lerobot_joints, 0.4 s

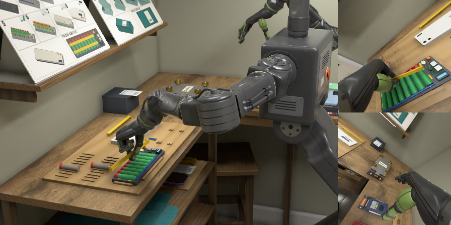R joints -40 76 92 136 98 -102 32, 266 -380 267, 0 0 -100, 100 0 0, 96, tips 15 -12 123, 21 106 124, 4 106 125, -13 107 122, -28 104 102. L joints 103 86 -117 125 50 -53 58, 428 361 53, 3 0 -100, -100 -8 -3, 0, tips 15 -44 124, 17 -50 125, 6 -43 64, -10 -41 57, -21 -41 52. Torso joints 346. Base. Camera -307 1585 721, 41 -84 -35, -90 -43 -3
{"right_j1.pos": -40.2, "right_j2.pos": 75.5, "right_j3.pos": 92.1, "right_j4.pos": 136.0, "right_j5.pos": 98.4, "right_j6.pos": -102.4, "right_j7.pos": 32.4, "right_grip.pos": 100, "right_thumb_x.pos": 14.9, "right_thumb_y.pos": -12.0, "right_thumb_z.pos": 123.1, "right_index_x.pos": 21.1, "right_index_y.pos": 105.6, "right_index_z.pos": 124.2, "right_middle_x.pos": 3.9, "right_middle_y.pos": 106.3, "right_middle_z.pos": 125.3, "right_ring_x.pos": -12.5, "right_ring_y.pos": 106.7, "right_ring_z.pos": 121.6, "right_little_x.pos": -28.2, "right_little_y.pos": 104.4, "right_little_z.pos": 102.2, "left_j1.pos": 103.4, "left_j2.pos": 85.6, "left_j3.pos": -116.7, "left_j4.pos": 124.7, "left_j5.pos": 50.0, "left_j6.pos": -53.3, "left_j7.pos": 58.3, "left_grip.pos": 0, "left_thumb_x.pos": 14.5, "left_thumb_y.pos": -43.7, "left_thumb_z.pos": 123.6, "left_index_x.pos": 16.9, "left_index_y.pos": -50.3, "left_index_z.pos": 125.3, "left_middle_x.pos": 6.4, "left_middle_y.pos": -43.5, "left_middle_z.pos": 64.4, "left_ring_x.pos": -9.5, "left_ring_y.pos": -40.9, "left_ring_z.pos": 57.4, "left_little_x.pos": -21.5, "left_little_y.pos": -41.1, "left_little_z.pos": 52.0, "t1.pos": 346.0, "forward.pos": 0.0, "left.pos": 0.0, "turn_left.pos": 0.0}

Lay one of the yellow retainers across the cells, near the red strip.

{"right_j1.pos": -40.2, "right_j2.pos": 75.5, "right_j3.pos": 92.1, "right_j4.pos": 136.0, "right_j5.pos": 98.4, "right_j6.pos": -102.4, "right_j7.pos": 32.4, "right_grip.pos": 100, "right_thumb_x.pos": 14.9, "right_thumb_y.pos": -12.0, "right_thumb_z.pos": 123.1, "right_index_x.pos": 21.1, "right_index_y.pos": 105.6, "right_index_z.pos": 124.3, "right_middle_x.pos": 3.9, "right_middle_y.pos": 106.3, "right_middle_z.pos": 125.3, "right_ring_x.pos": -12.6, "right_ring_y.pos": 106.7, "right_ring_z.pos": 121.6, "right_little_x.pos": -28.2, "right_little_y.pos": 104.3, "right_little_z.pos": 102.2, "left_j1.pos": 103.7, "left_j2.pos": 82.7, "left_j3.pos": -115.9, "left_j4.pos": 120.6, "left_j5.pos": 56.9, "left_j6.pos": -49.4, "left_j7.pos": 47.2, "left_grip.pos": 0, "left_thumb_x.pos": 16.3, "left_thumb_y.pos": -53.7, "left_thumb_z.pos": 120.0, "left_index_x.pos": 18.5, "left_index_y.pos": -40.6, "left_index_z.pos": 121.7, "left_middle_x.pos": 6.4, "left_middle_y.pos": -44.8, "left_middle_z.pos": 63.2, "left_ring_x.pos": -10.3, "left_ring_y.pos": -42.5, "left_ring_z.pos": 55.7, "left_little_x.pos": -21.5, "left_little_y.pos": -41.6, "left_little_z.pos": 51.0, "t1.pos": 346.0, "forward.pos": 0.0, "left.pos": 0.0, "turn_left.pos": 0.0}
